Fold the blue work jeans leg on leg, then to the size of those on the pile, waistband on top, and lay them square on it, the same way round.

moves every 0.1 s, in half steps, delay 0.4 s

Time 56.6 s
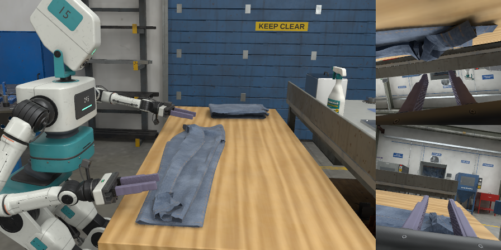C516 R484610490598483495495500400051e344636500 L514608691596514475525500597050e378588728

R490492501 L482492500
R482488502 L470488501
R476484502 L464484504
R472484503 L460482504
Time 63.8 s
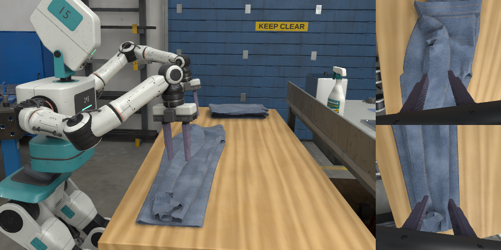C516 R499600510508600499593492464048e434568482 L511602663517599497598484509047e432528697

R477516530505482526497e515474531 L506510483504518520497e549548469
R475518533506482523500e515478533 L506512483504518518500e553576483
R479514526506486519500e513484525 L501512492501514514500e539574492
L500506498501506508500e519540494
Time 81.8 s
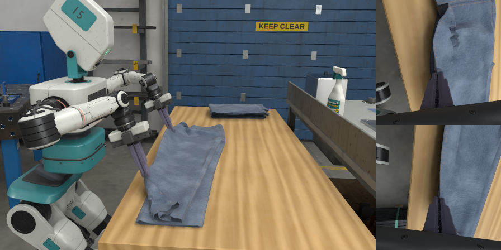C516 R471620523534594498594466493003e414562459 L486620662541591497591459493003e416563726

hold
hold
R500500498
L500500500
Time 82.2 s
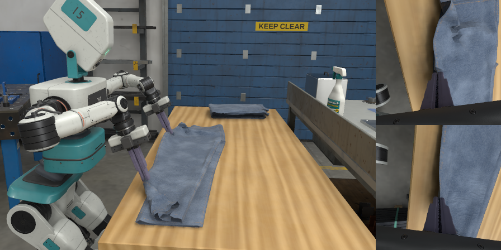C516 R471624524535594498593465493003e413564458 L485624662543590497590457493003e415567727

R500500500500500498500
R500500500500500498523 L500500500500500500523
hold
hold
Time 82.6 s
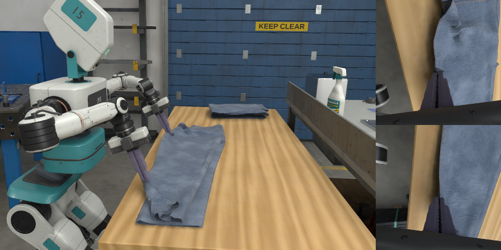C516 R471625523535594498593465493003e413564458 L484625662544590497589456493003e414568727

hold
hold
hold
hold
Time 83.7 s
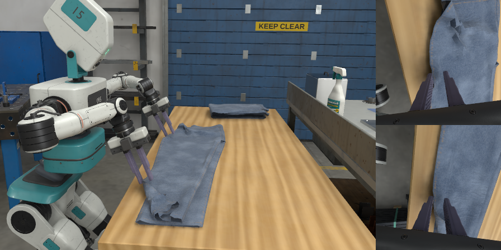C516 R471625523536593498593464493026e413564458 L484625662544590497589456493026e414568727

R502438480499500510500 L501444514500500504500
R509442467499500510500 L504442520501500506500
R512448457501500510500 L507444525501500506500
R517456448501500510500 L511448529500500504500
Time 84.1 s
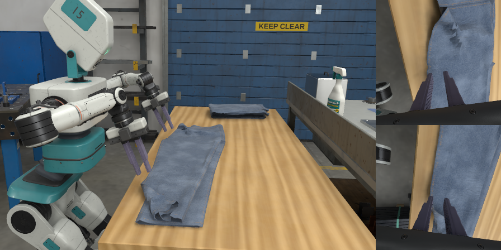C516 R469615523533594498594467493026e412560458 L483617663541591497591459493026e414566727

R521462446501500510500 L513452533500498504500
R521470446499502508500 L515456533500498504500
R521478450499502506500 L517462530500500504500
R520484456499500506500 L517470528
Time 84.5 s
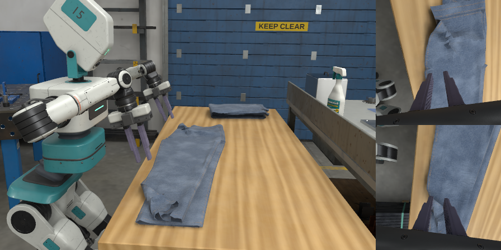C516 R471603516526596498596474493026e411557458 L483605667538593497592462492026e414563726

R517490464499500506500 L515478525502500502500
R510494479 L509486513
hold
hold
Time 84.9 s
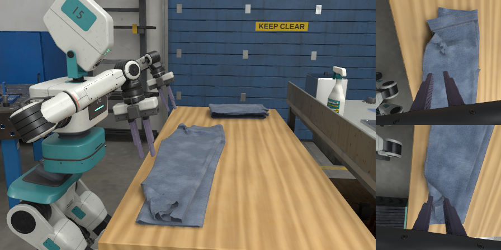C516 R475596505520598499598480492026e410557458 L487595674535594497593465493026e414560726

hold
hold
L500500502
L501500506
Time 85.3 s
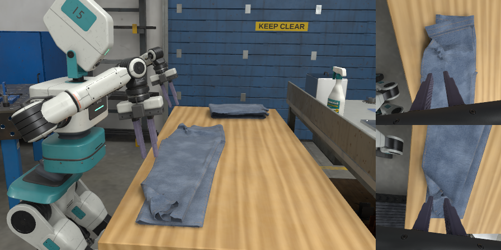C516 R477594500517599499598483492026e411557458 L489592677534594498594466492026e415558726

L499502508500502502500
L499502510
L501502514500504502500
L502502518498504502500
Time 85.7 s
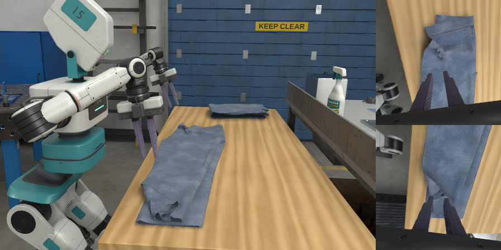C516 R477594500517598498598483492026e411557458 L489592677534594498594466493026e415558726

L500504520498506502500
L500504522500506502500e490508503
L502506524500508504500e488502503
L503506526498510504500e490506503
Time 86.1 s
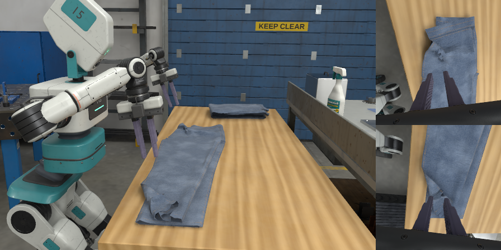C516 R477594500517598498598483492026e411557458 L489592680533594497594467490026e414559726

L501508528496510504500e490510503
L501510526496510504500e492512503
L501512526496512504500e494516503
L501516526496516504500e496518502
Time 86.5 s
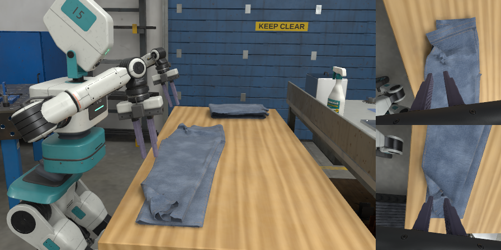C516 R477594500517598498598483492026e411557458 L489593685530595494594469485026e413561727

L502516524496518502500e498520502
R500500500 L504518522496518502500e500520502
L504520520494520503500e504520500
L504522516494522503500e502518502
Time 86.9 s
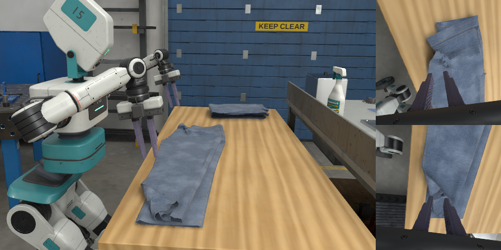C516 R477594500517598498598483492026e411557458 L489596691526596488593472478026e411564727

L505522514494524503500e500506500
Re500496502 L507522511494526501500e512518499
Re500500502 L509522509494526501500e518526496
L513522505494532499500e524526498
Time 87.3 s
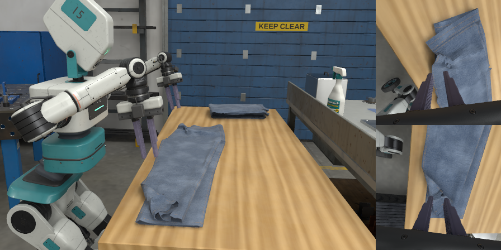C516 R477594500517598498598483492026e411557458 L490600695522596481590472465026e411569727

L514524503494536499500e528518495
Re498498500 L514522501494534499500e523510494
L512518499496532498500e524506496
L514514497498532496500e526504495
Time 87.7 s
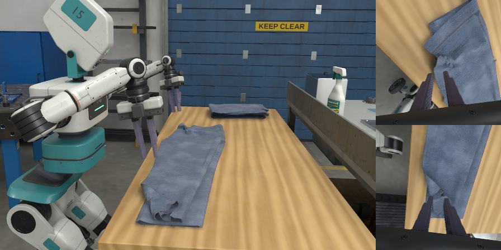C516 R477594500517598498598483492026e411557458 L491604698517595473582471451026e412572727

L516512498498532496500e525498493
Re498496500 L514510499500532496500e525494493
L514508501500532496500e525492493
Re498500500 L514502503501530494500e523490492
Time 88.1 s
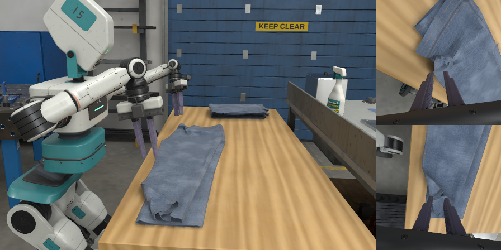C516 R477594500517598498598483492026e411556458 L494609697510593465567468433026e418575726

L515500505501528494500e523486494
Re498498500 L513496507501528494500e521482492
Re498498500 L513494509504528496500e519478492
Re502508500 L511490511505526493500e520478494
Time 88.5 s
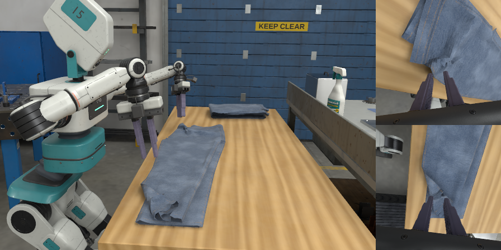C516 R477594500517598498598483492026e410556458 L498610697504593462547465419026e424575724

L509490513505524493500e515476492
L508488515504522496500e513478493
L508484517506520495500e511476493
L506484520506518495500e507476493
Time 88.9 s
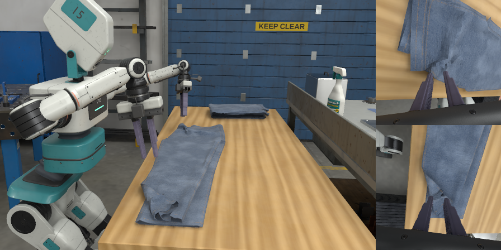C516 R477594500517598498598483492026e410555458 L500609699500593464527465410026e429571723

L504484520506516495500e505476493
L502484522506514495500e504480496
L502482520506512495500e502480496
L502484518504510496500e504482498
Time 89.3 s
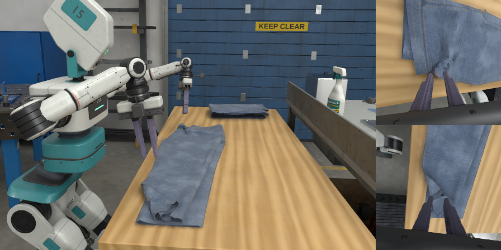C516 R477594500517598498598483492026e410556458 L502606703498595467511468406026e432566721

L502486516504510498500e502482496
L500488516504508498500e502486498
L499488514504506498500e500490498
L499490510502504498500e498490498
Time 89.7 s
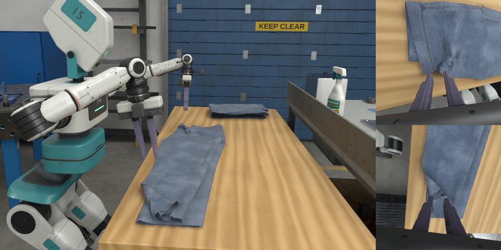C516 R477594500517598498598483492026e411556459 L503603707498596471500471404026e433561720

L499492508502504498500
hold
hold
hold
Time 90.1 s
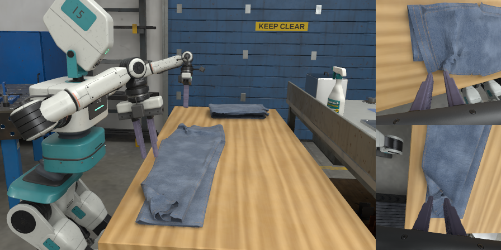C516 R477594500517598498598483492026e410556458 L503600710498596474494473404026e433558719

R508506495500494502503 L500504500500500500503
R515512490501488506507 L500506500500500500508
R519518488499484508500 L502510500
R523518486497482508505 L500512500500500500506
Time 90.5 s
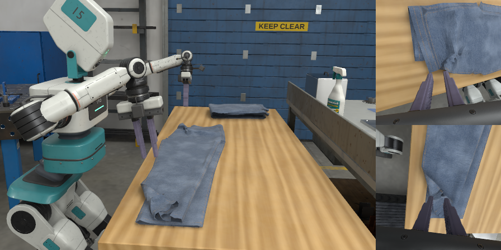C516 R477594500517598498598483492026e411556458 L502599711498597474493474404026e433557719

R526520483497480510500 L500512500
R528524481497478512505 L500514500500500500506
R530526481497476512500 L500514500
R530524481497474510505 L500514502500500500506
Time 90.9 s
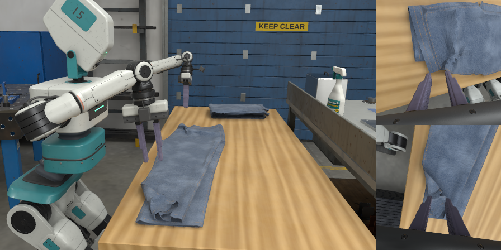C516 R481597498513599499599487502038e413557459 L503601711498597474492474404040e433558719

R530522481497476510500 L500514500
R530522481497478510504 L500514500500500500505
R528522481497478510500 L500512500
R524520483499480508503 L500512500500500500503
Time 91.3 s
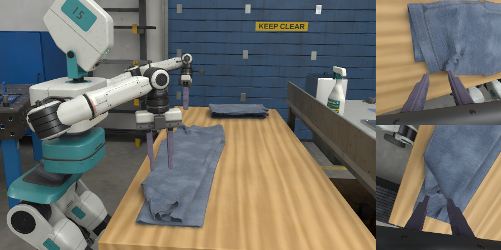C516 R487602494504600499598497519048e419557462 L503604711498597474492474404052e432559720

R521516486499484506500 L500510500
R517514488499486506500 L500508500
hold
R502502498498498500500
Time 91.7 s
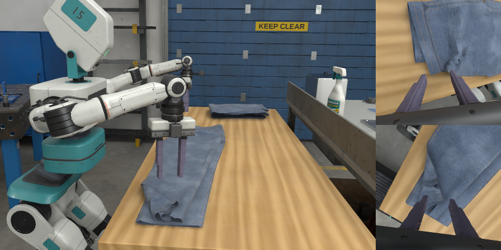C516 R493607490495600498593505536055e427557466 L503607711498597474492474404060e431560720

hold
hold
R502508500 L500508500502500500500
R502514498 L500518500504500500497
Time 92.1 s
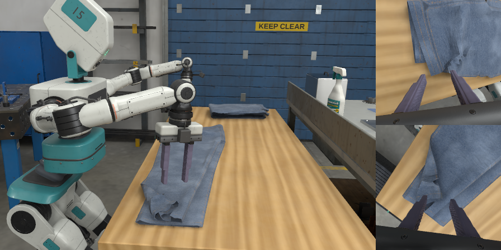C516 R496609488492600497590509543055e431558468 L503608711498597474492474404060e431560721

R500520498 L498526500506500501500
R498524498502500498500 L500530500508500499500
R500528496 L500534500510500499500
R500530496 L500534500510500499500
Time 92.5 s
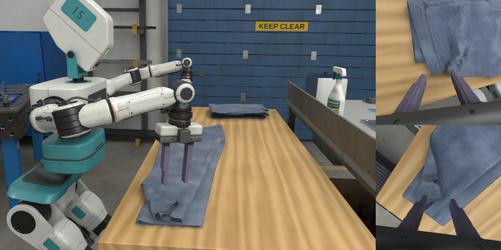C516 R496610488492600496590509543055e431558468 L503609711498597475492475403060e431560721

R500532496 L500536500510500499500
R500532496500500498500 L500538500510500499496
R500532496 L498538500510500499500
R500530496502500498500 L498536498510500499500
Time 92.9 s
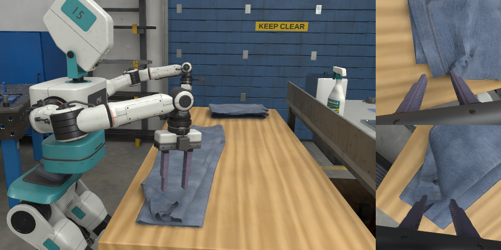C516 R496616487493600497590507543055e430560467 L502616711498598482492482402057e430562721

R500528496 L500534500510500499500
R498526496e491502495 L500530500510500499500
R500522498500500498500 L500526500508500499500
R500514498 L500520500506500499497
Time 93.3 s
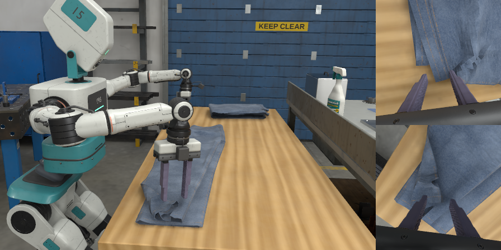C516 R496623486494600497590507543055e429563466 L502624711499599489492489401053e428564722

R500510498 L500512500
hold
hold
hold
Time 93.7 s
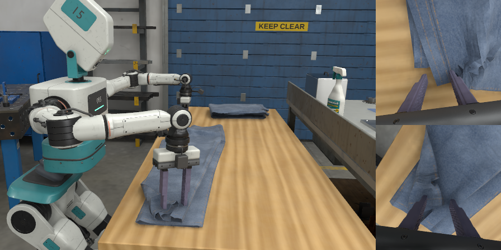C516 R496628485495600497590505543055e427564465 L502630711500600496492496400053e428565723

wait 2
R500500500500500500496 L500504500500498500496
L500504498
R498500500 L500504496502500500496
R498502498500500502496 L499504494
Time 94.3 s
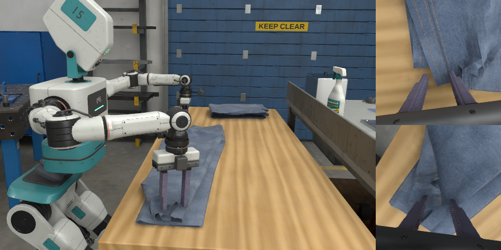C516 R496629485496600497590505543055e427564465 L502631711500600496492496400050e428565723

R498500498 L500504496500500500496
R498500500500500500496 L500504496
R498500500 L500504496500500500496
R498500498500500500496 L499504494
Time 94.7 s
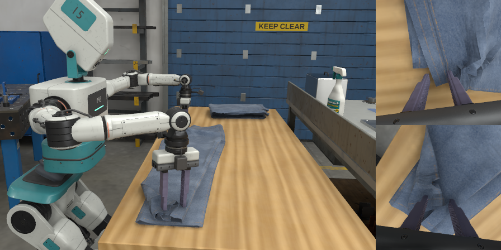C516 R495629485496600498590505543051e427565464 L502631710500600496492496400042e428566723

L499504494500500502496
R498500500500500500496 L499504494
R498500500 L500504496500500500496
R498500498500500500496 L499504494
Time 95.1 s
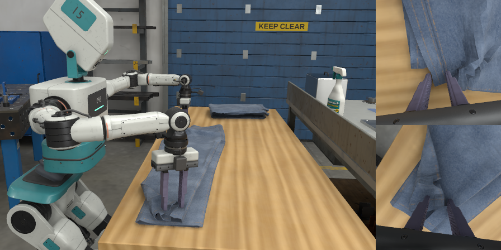C516 R495629485495600498590505543043e426565464 L502631709500600496492496400034e428566723

L499504494500500500496
R498500500500500500496 L499504494
L500504496500500502496
R500500500500500500496 L500504498
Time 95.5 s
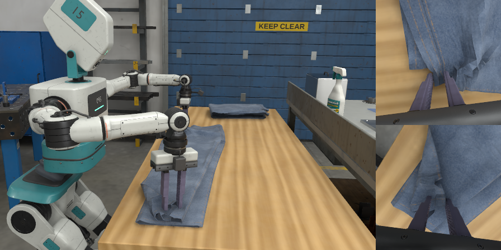C516 R494629485495600498590505543035e426565464 L502631708500600496492496400026e428566723

L500506500500500500496
R500500500500500500496
L500506502500500500496
R502500500500500500496
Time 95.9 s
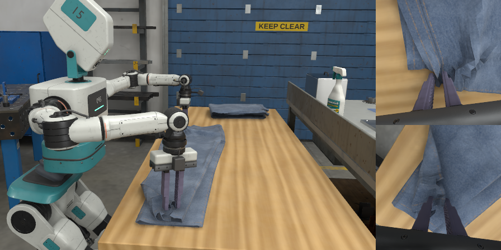C516 R494629484495600498590505543027e425565464 L502631707500600496492496400019e428565723

L498506502502500502497
R500500500500500500496
L500506502500500500497
R500500500500500500497
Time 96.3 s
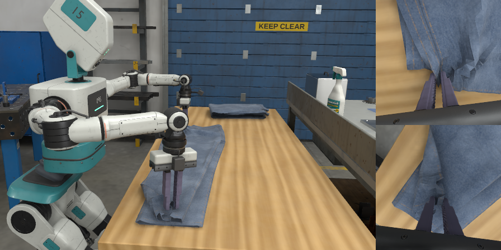C516 R494629484496600498590505543019e425565464 L502630707500600496492496400013e428566723

hold
hold
R500494500502500498500 L500500504500498502497
R498486498502498496497 L502492504498500502506
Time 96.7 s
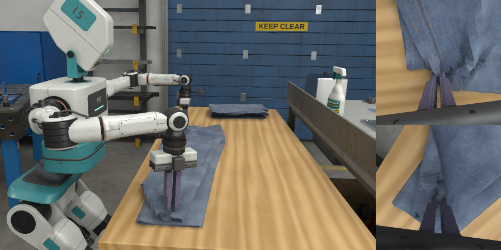C516 R494629484496600498590505543011e425565463 L502630706500600496492496400008e428565723

R498480496503498494500 L504484502494500501506
R498476496503498492500 L504480502494500501500
R495474494505498489500 L506478503494500501500
R495474494505498489500 L509478505492500501500e506486495
